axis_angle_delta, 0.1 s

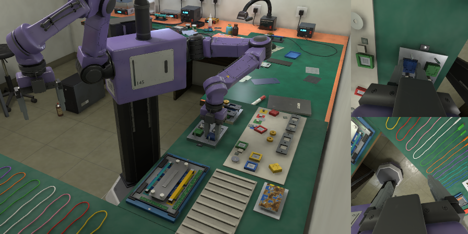R 365 -459 1090, 0 0 -100, 0 -100 0, 94. L 413 123 832, 0 0 -100, -83 -55 0, 33. Base. Camera 1260 -489 1563, -75 40 -53, 47 88 -1

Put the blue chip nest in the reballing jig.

right position: 0.0 0.0 0.0
left position: 0.0 0.0 0.0; gripper: 4.8
base: 0.0 0.0 0.0
